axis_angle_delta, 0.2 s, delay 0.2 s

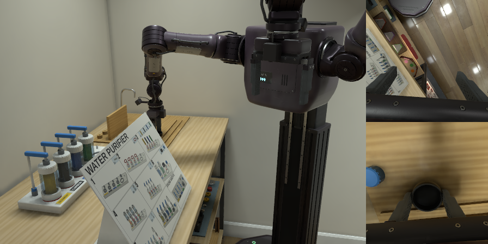R 186 -582 807, 0 0 -100, -85 -52 0, 54. L 462 221 1178, 0 0 -100, 0 100 0, 110. Base. Camera 1113 620 1363, -64 -70 -32, -73 68 -2

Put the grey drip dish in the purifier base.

right position: 1.0 0.2 2.6; rotation: 0.04 0.03 -1.00 1.5; gripper: 4.4
left position: 0.0 0.0 0.0
base: 0.0 0.0 0.0
